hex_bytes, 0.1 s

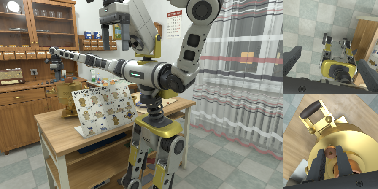R -631 227 1254, -1 100 -1, 0 1 100, 22. L -88 -4 576, 0 100 0, -63 0 78, 110. Base. Camera 524, 0 27 96, 100 1 0

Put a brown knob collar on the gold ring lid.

8067F080C800800800FFF800800800800800800000800800800
